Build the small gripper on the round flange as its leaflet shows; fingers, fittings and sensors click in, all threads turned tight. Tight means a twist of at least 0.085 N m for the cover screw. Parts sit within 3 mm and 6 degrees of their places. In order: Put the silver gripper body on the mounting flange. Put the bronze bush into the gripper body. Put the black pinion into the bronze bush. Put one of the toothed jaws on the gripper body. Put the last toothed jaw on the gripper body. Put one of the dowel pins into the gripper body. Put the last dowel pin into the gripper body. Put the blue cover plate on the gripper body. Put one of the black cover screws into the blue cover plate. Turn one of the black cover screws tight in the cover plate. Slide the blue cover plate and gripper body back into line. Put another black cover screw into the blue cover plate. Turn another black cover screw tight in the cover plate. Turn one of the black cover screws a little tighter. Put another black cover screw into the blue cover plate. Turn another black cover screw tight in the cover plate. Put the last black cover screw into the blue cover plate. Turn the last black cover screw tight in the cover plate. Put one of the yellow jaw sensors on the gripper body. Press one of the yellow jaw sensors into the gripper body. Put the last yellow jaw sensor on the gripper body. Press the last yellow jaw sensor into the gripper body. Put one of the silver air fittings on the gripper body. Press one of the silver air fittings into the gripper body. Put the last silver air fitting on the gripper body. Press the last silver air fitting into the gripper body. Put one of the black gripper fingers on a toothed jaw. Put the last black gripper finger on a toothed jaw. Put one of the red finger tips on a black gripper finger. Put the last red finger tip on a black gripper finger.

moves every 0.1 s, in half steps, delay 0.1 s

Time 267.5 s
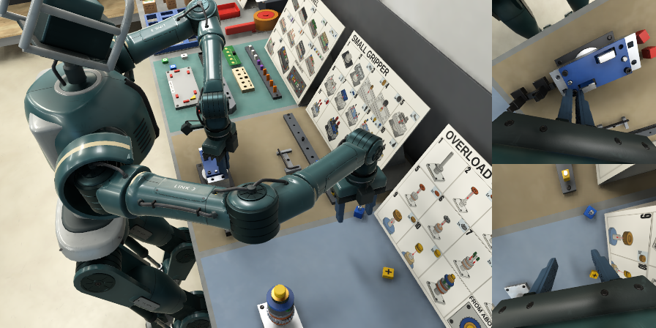C544 R549709423500600500596500528063e493644372 L468715469500600499544501590008e459637541

L499500499500524500500
hold
hold
L499500499500524500500
L497500497500550500500
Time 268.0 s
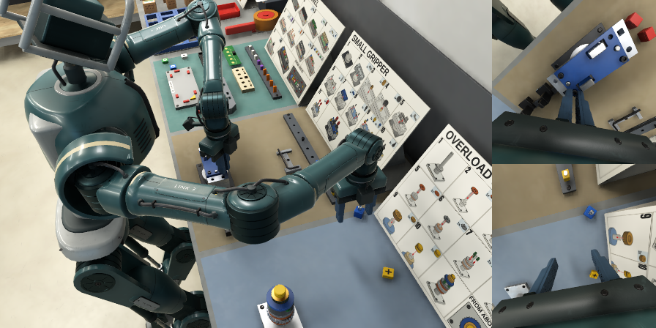C544 R549709423500600500596500528063e493644372 L468715469500600499559501581008e459637541

L497500497500562500500
L497500497501558501500
L499500499500536500500
L499500499500514500500
hold
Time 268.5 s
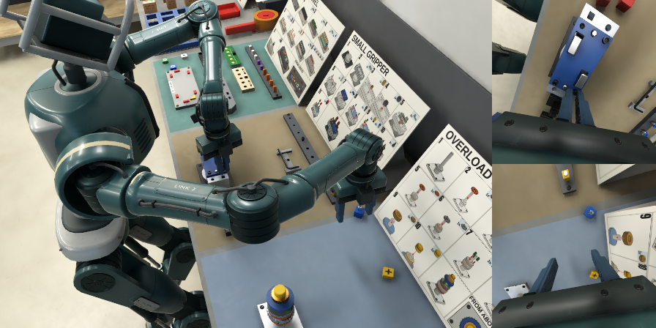C544 R549709423500600500596500528063e493644372 L467715469500600499588501548008e459638541

hold
L500500500500498500510
L500500500500500500505
hold
hold
